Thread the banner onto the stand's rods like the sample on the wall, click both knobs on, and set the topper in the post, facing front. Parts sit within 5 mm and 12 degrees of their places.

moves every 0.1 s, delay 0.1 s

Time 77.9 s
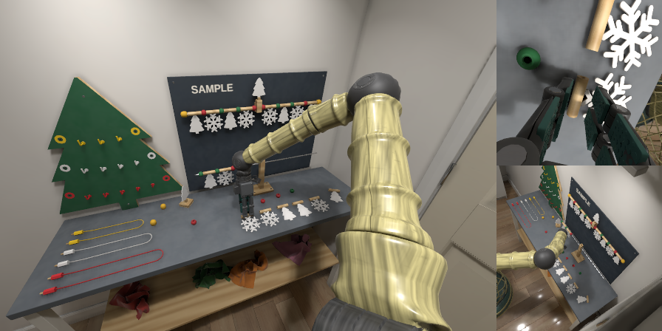C530 R499653411507597479531478408027e579525377 E459531

R499504499
R500505499
R500504500
R500504500
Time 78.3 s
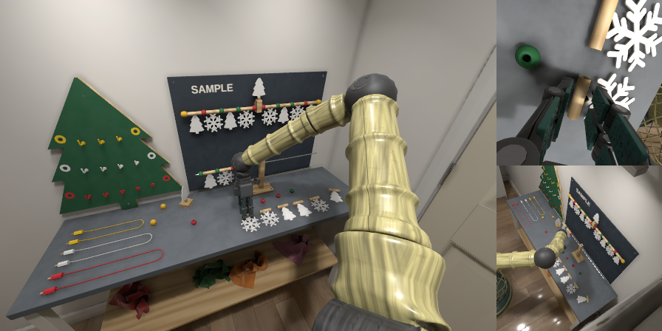C530 R499655411507597479531477408027e578526377 E459531

R499504499
R499504499
R500504499
R500499499
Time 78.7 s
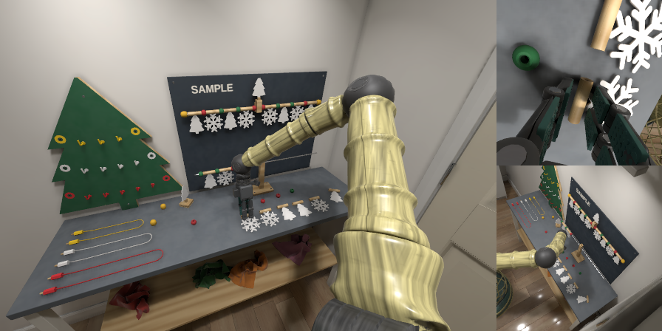C530 R499657411507597479531478408027e577526378 E459531

hold
R500500500
hold
hold
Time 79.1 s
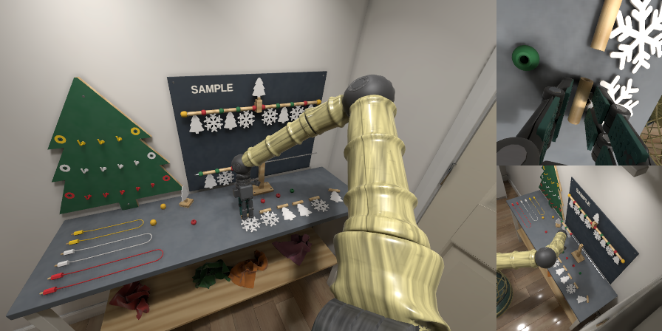C530 R499656411507597479531478408027e577526378 E459531

hold
R499500500500500500482
hold
R500500499
hold
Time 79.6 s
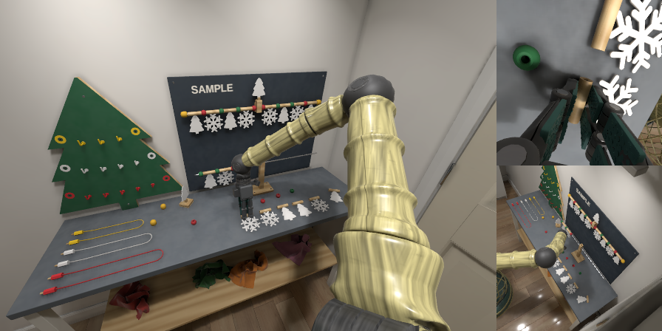C530 R499656411507597479531477408015e577526378 E459531

R500500499
R500497499
R500493500
R500485500
R499478499
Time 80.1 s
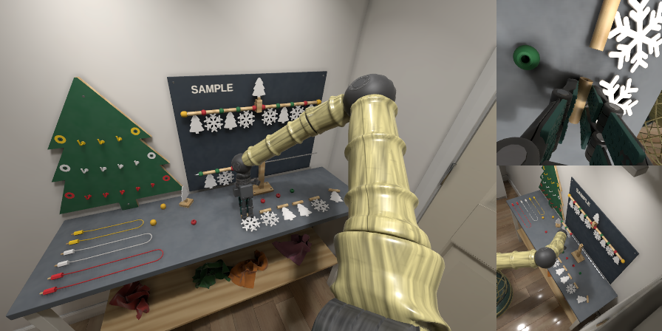C530 R499654411507597479531478408015e578524376 E459531

R499476499
R500477500e507492493
R500485500e505496496
Re501499499
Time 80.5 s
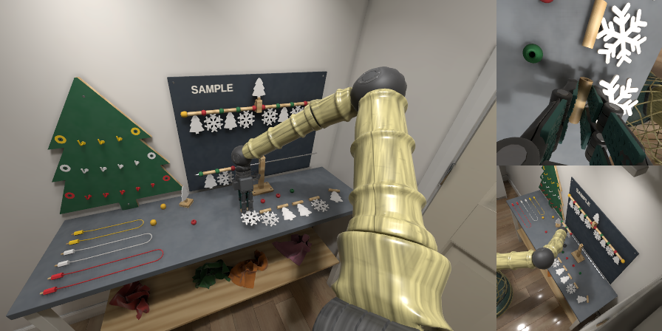C530 R499644411507598479531478408015e581521374 E459531

R499499499
hold
hold
R495498500502500500500
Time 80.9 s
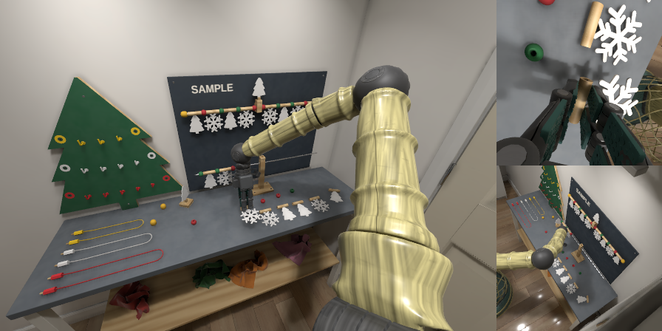C530 R499644411507597479531478408015e581521373 E459531

R488495501505500501500
R475490502509500503500
R464484502513500505500e483481495
R454480503517500506500e476474492
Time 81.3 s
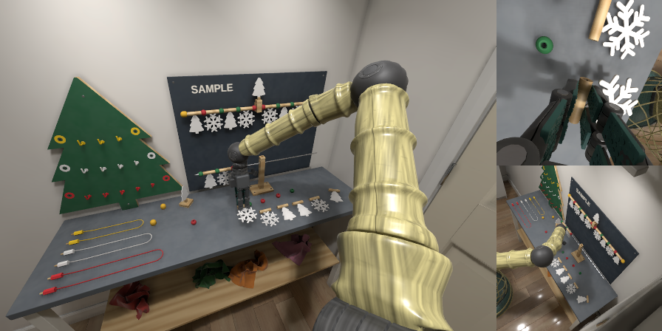C530 R491641412504599488532488406015e575515372 E459531

R447477504520501507500e465468489
R444475505521501507500e457464486
R443475505521500508500
R443475505521500508500
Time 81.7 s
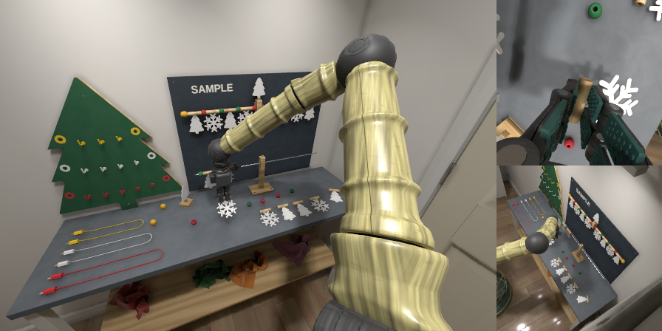C530 R468631415495598518531519407015e556500367 E459531

R444475504521500508500e438464474
R446476505520500507500e440470474
R450478507518500507500e444478476
R460483512514500506500e457488483
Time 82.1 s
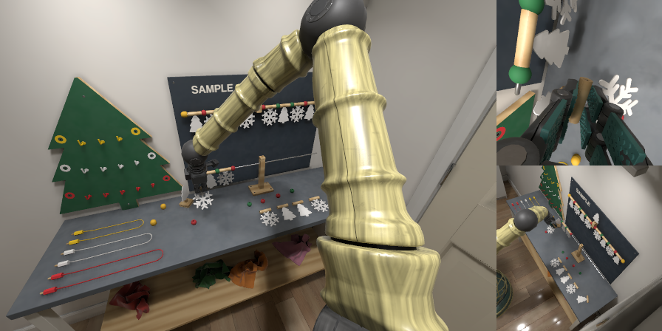C530 R444621418486588546527548417015e530487357 E459531

R470488516510500504500e472498493
R481493518506500502500
R490497518503500501500
R496499514
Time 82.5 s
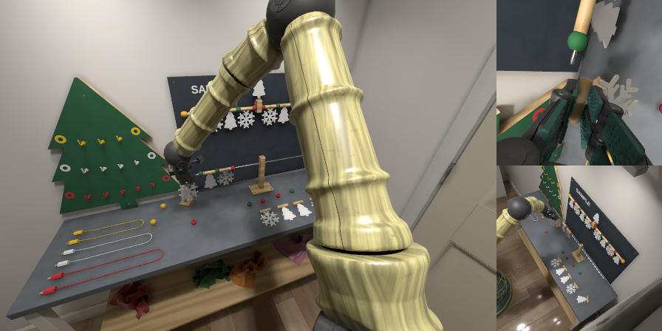C530 R433616425482580557525560424015e521487356 E459531

R498499509
R499499504
hold
R500500500
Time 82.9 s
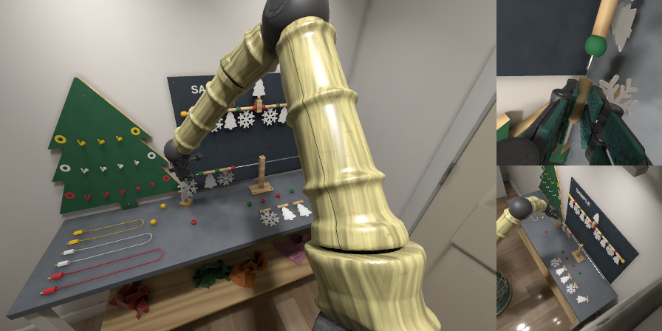C530 R432616428482580557524560424015e521488356 E459531

R500500500
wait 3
R501499500
R502499501
R503500501500499501500
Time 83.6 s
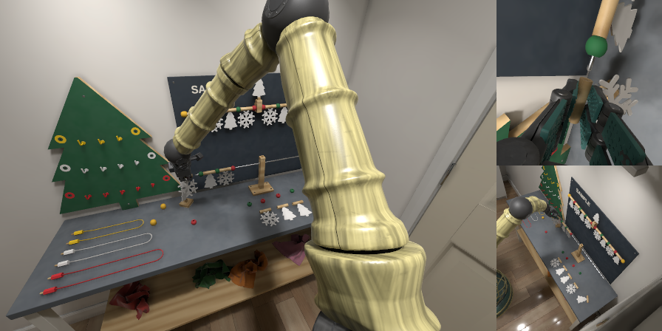C530 R432616428482580557524560424015e521488356 E459531

R503500501
R504500502
R505500502
R505500501
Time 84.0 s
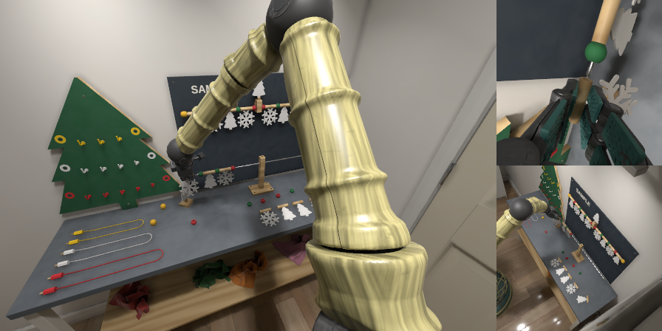C530 R434616429481580557525560424015e523488357 E459531

R505499501
R505500501
R505500501
R505500501e506501502
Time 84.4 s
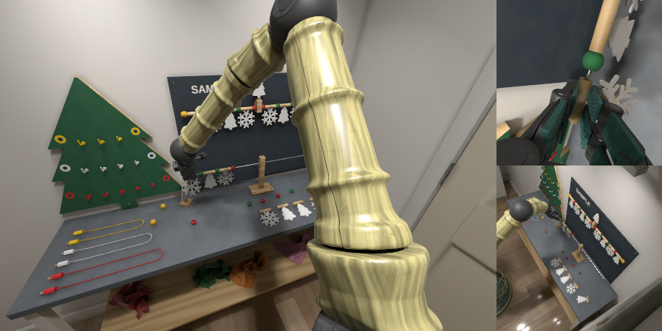C530 R436616430481580557525560424015e525488357 E459531

R504499501e505501502
R502499501e502500501
hold
hold
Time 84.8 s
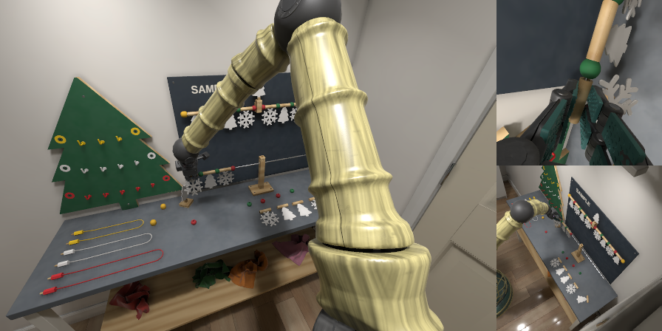C530 R438616430481580557524560424015e526488357 E459531

hold
R503500501
R506499502
R512499503
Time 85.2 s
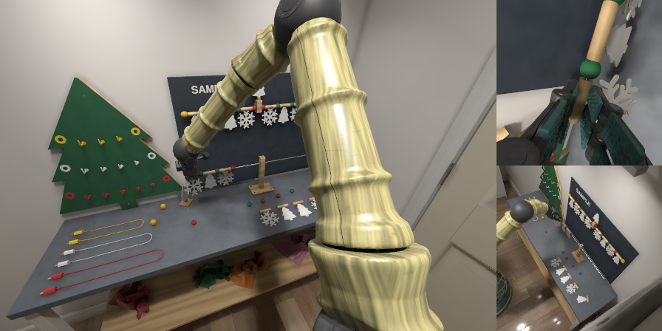C530 R439616431481580557525560424015e527488358 E459531

R517499505
R522500508
R525500509e522501502
R523499507e521502502
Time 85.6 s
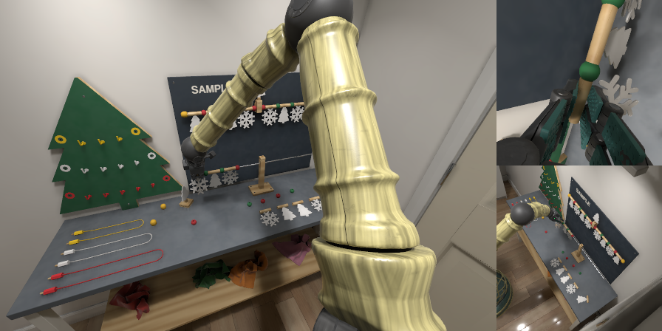C530 R447616433481580557525560424015e535488358 E459531

R519499506
R513500504
R508500503500500500512
hold
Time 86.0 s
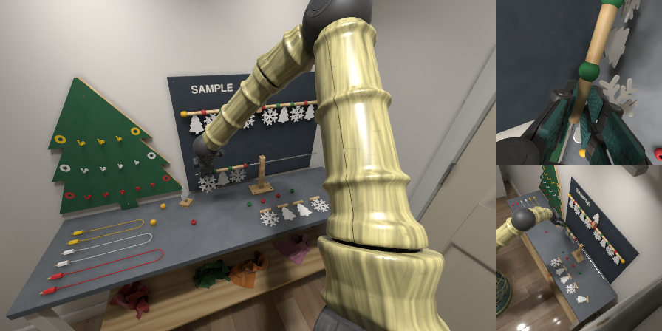C530 R454616436481580557525560424015e541488358 E459531

R501499500
hold
hold
hold
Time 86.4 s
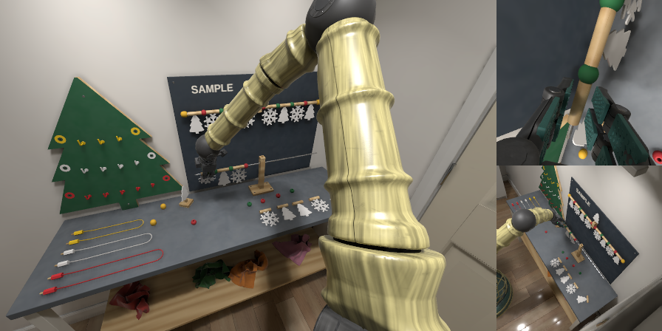C530 R455616436481580557525560424027e541488358 E459531

hold
hold
R500496497
R501493493500501498513
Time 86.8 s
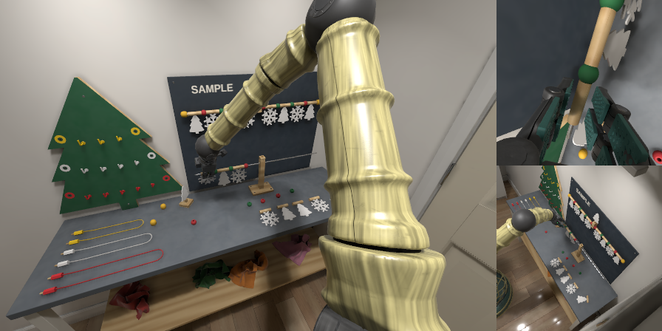C530 R455616436481580557525560424027e541487357 E459531

R501494486498503495500
R498499480496506490500
R494508475494510484500e456495492
R490516472491513478500e444504498
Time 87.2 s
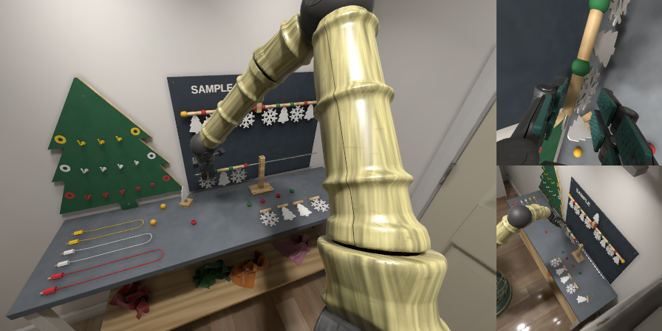C530 R455614429493583555525555420040e529483353 E459531

R489523471490515475500e434514502
R488527469489515473500e429524505
R487527469489516472500e427532507
R486527469489516473500
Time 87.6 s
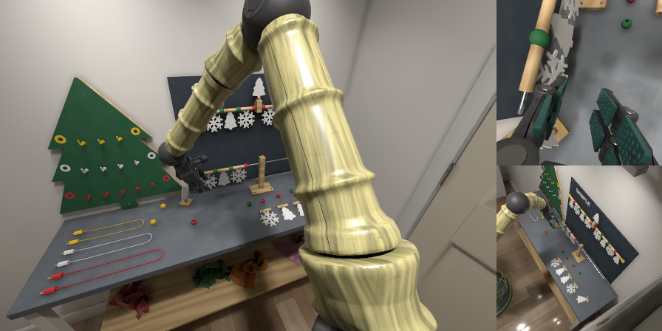C530 R450624417536585538523532408040e500492355 E459531

R486527469489516473500
R487527470489516473500
R488527475490514477500
R490528482492511481500e459553509
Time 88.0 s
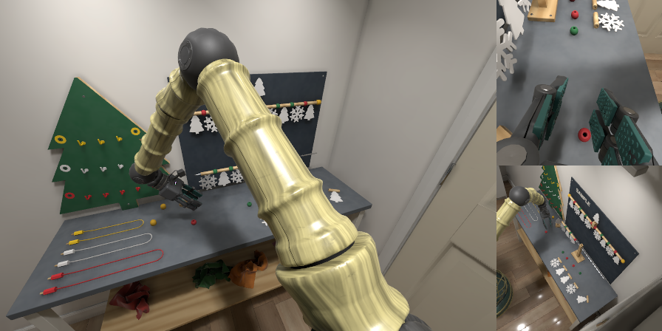C530 R444636404572568511507509401040e473513358 E459531

R494527491495508486500
R497525498497505491500
R499518501498503495500
R500511501
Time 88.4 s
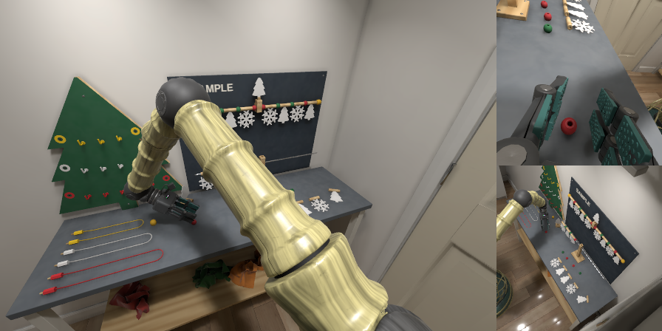C530 R441647400584554498497501400040e463529361 E459531

R500505501500500499500
hold
hold
hold
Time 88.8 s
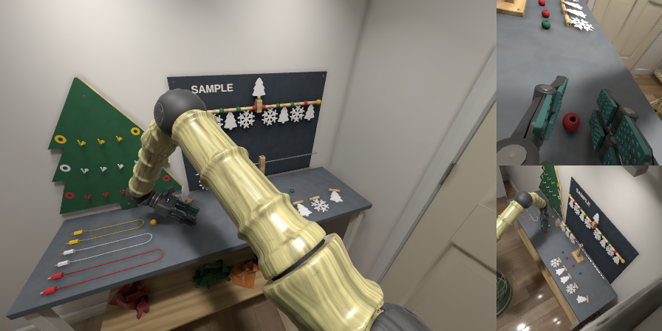C530 R441649401585552497497500400040e462531361 E459531

hold
hold
R500500500
R501500501
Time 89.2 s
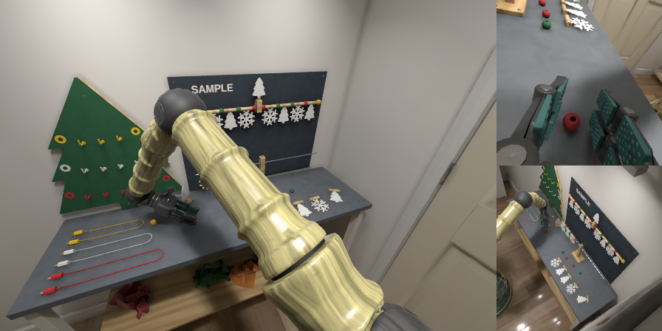C530 R441649401585553497497500400040e462531361 E459531

hold
hold
hold
hold
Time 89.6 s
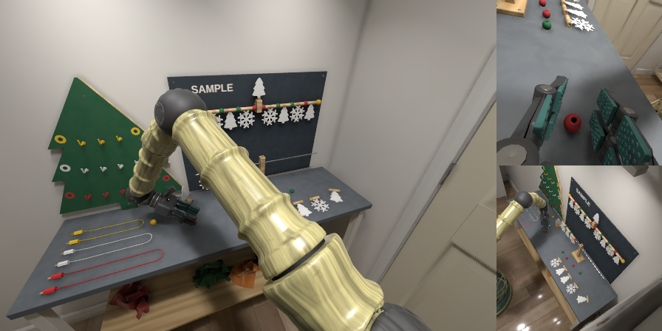C530 R441649401585553497497500400040e462531361 E459531

R500502500
R500504500
R500505500
R500505500
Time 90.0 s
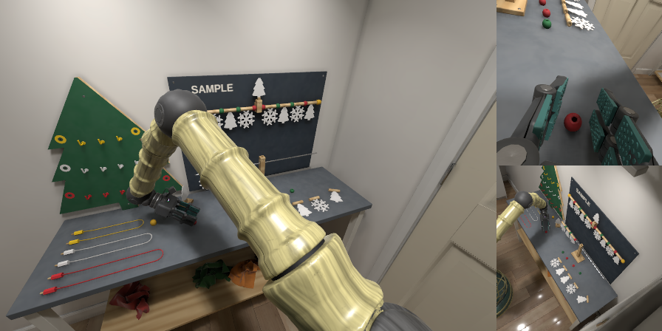C530 R441651401585553497497500400040e462532361 E459531

R500506500
R500506499
R500505499
R500505500
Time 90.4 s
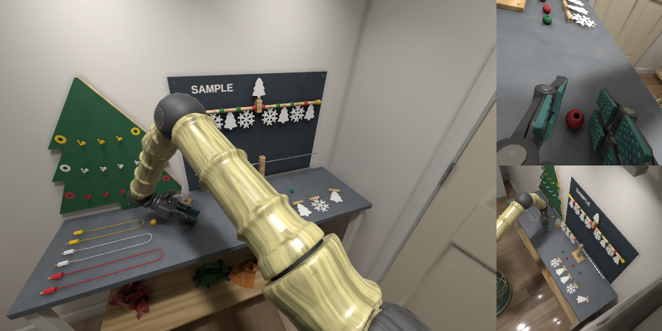C530 R441653401585553497497500400040e461534362 E459531

R500505500
R500505500
R500500500
hold
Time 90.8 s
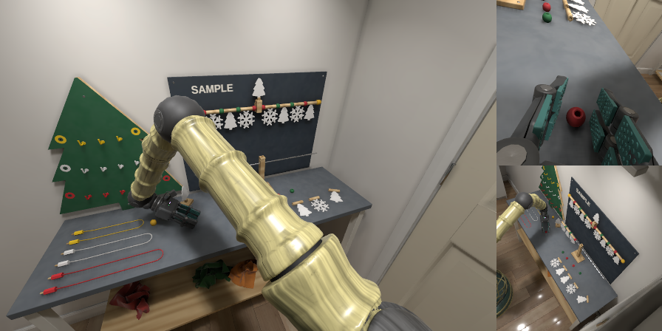C530 R441654402585552497497500400040e460535362 E459531

hold
hold
hold
hold
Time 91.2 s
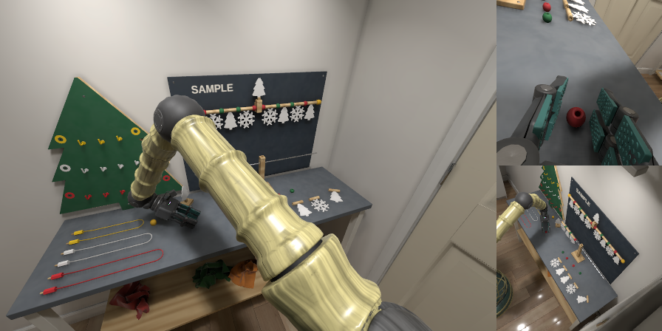C530 R441654402585552497497500400040e461535362 E459531

R500500499500500500490
R500500499500500500490
R500500500500500500484
hold
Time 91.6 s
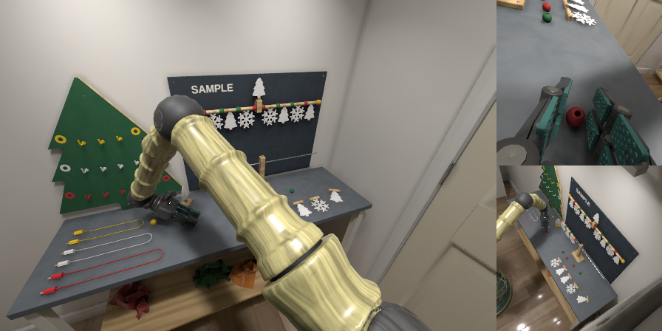C530 R441654401585552497497500400027e461535362 E459531

hold
hold
R500499500500500501496
R500495500
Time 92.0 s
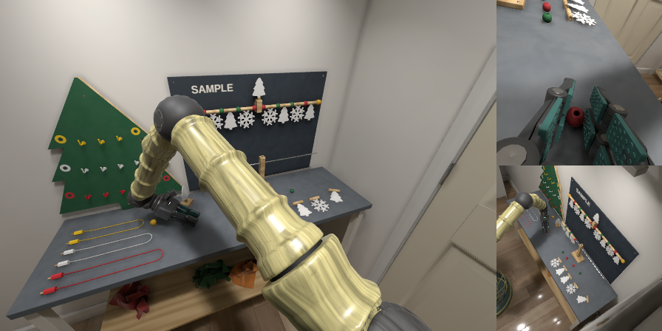C530 R441654401585553497497500400023e461534362 E459531

R500489499
R500482499
R500477500
R500475500
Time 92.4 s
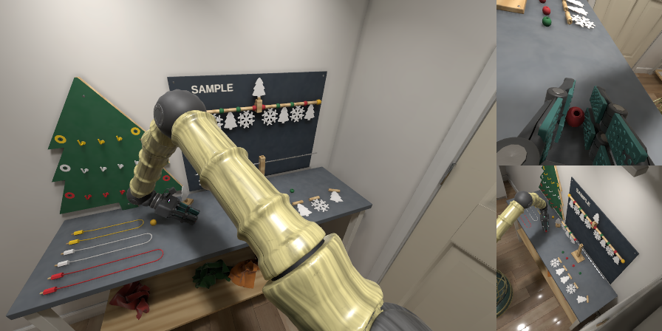C530 R441648401585553497497500400023e463529360 E459531

R500480500
R500490500
hold
hold
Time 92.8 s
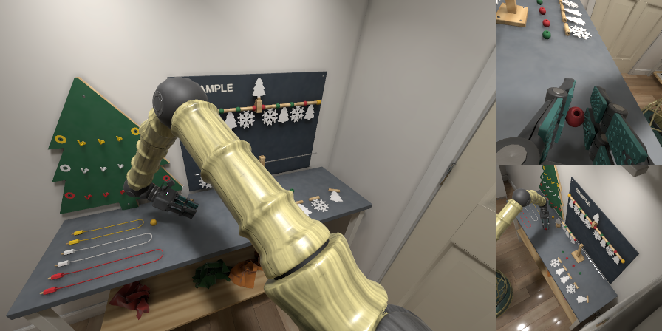C530 R441642401585553497497500400023e464525359 E459531

hold
R500497501501499503500
R499495504501497507500e514487503
R499490508502494514500
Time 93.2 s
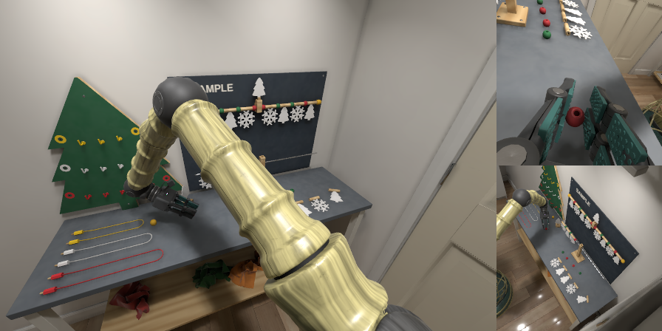C530 R441641402583556499498501400023e466522359 E459531

R500487511503491520500
R500482512504489525500
R499480514504487528500
R498480516504486530500e568461505
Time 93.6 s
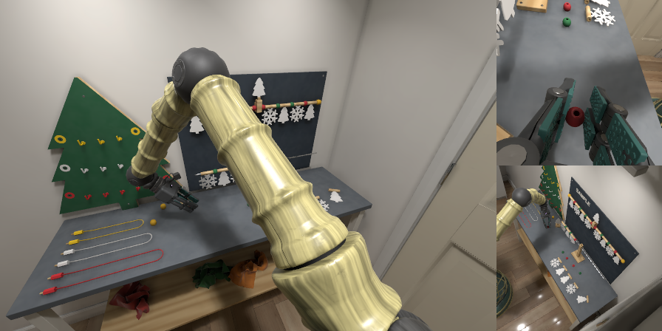C530 R441635407561578514512508401023e486504359 E459531

R498480516504486530500e573468507
R498480515504487530500e574475506
R498479515504487529500e575482506
R499479515504486529500
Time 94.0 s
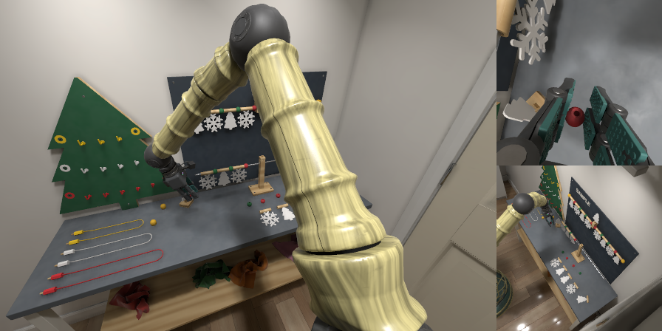C530 R440626414517594528525524406023e517493361 E459531

R499479516504486530500
R499479515504487530500
R498479515504487529500
R499483515504488527500e568526514
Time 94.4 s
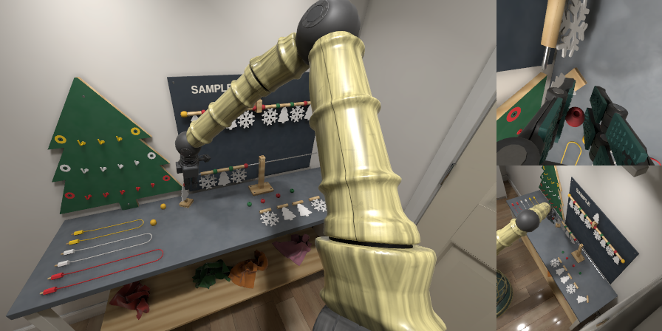C530 R439617420469589533529543414023e549495364 E459531

R500488517503489524500e561534517
R501498518502492518500e543535517
R500507518502495512500e527533517
R500514516502497506500e511525514
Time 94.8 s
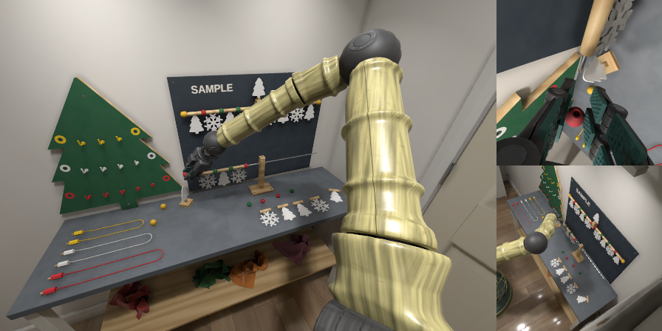C530 R439613427438573530526555421023e569509371 E459531

R501516515501499502500e501516510
R501513511e497510507
R501509506e497505504
Re498501501
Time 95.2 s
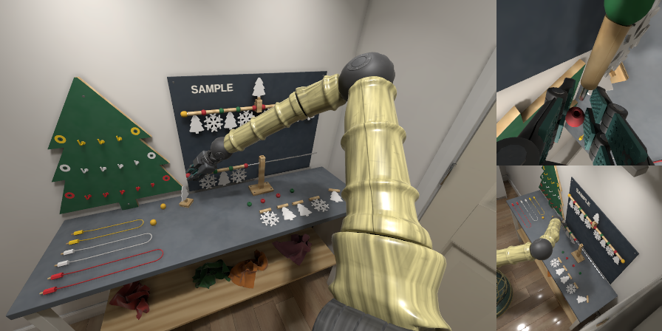C530 R440619433435570530525557422023e570515374 E459531

R500500500
hold
hold
hold
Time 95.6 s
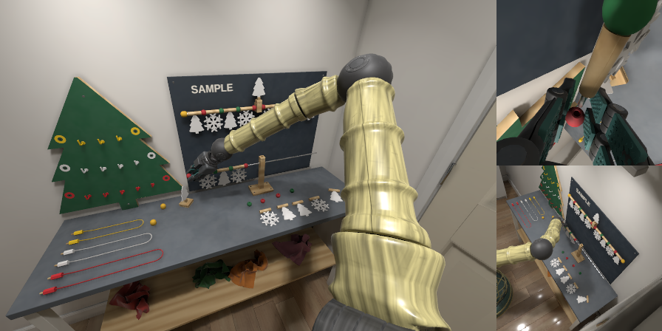C530 R440619433435570530525557422023e569515374 E459531

hold
R499500499
hold
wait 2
R501499500
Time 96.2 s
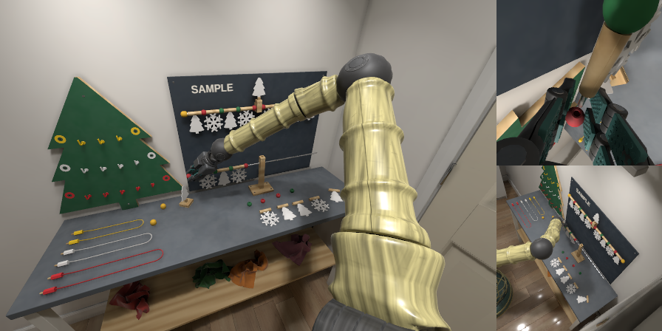C530 R439619433435570530525557422023e569515374 E459531

R503500501
R504500501500500501500
R505499501
R505499501
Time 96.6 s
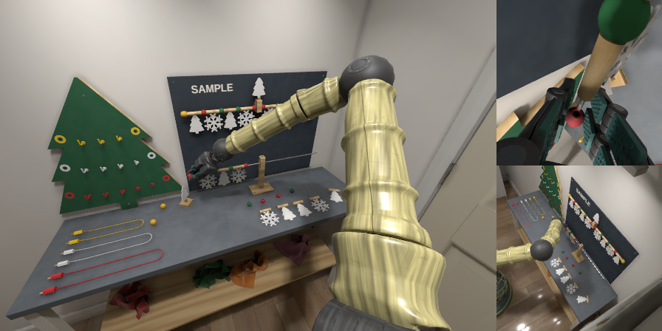C530 R441619434435569530525557422023e572516374 E459531

R505499501
R505500502
R505500502
R505499501
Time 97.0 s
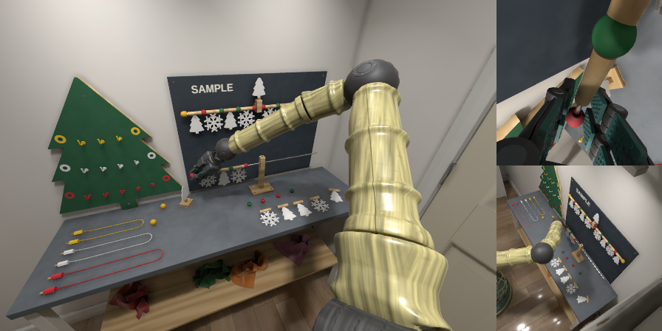C530 R444620435435569530525557422023e575518374 E459531

R505499501
R505499501
R505500501
R504500501
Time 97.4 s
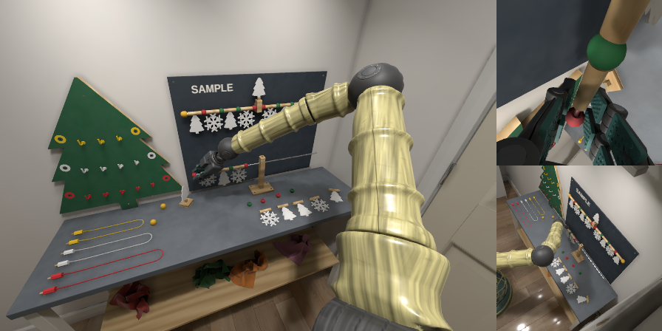C530 R446619435435569530525557422023e578520374 E459531

hold
hold
hold
R506499501
R513499504
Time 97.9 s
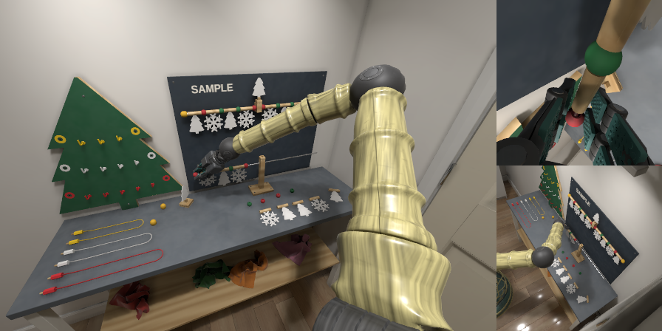C530 R447619436435569530525557422023e580521374 E459531

R516500505
R514500504500500500517
R508500502
hold
